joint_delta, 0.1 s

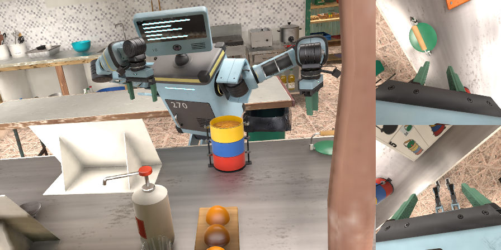R joints 138 10 -73 86 -69 111 -97, 432 -2 254, 0 0 -100, 0 -100 0, 110. L joints 78 125 -43 104 110 -96 -108, 239 634 187, 2 6 -100, 99 -12 1, 44. Torso joints 403. Base. Camera 1458 906 659, -76 -52 -38, -52 85 -11

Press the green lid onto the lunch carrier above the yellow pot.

R501500500499500501500500 L520531408479500539570503 B500500500
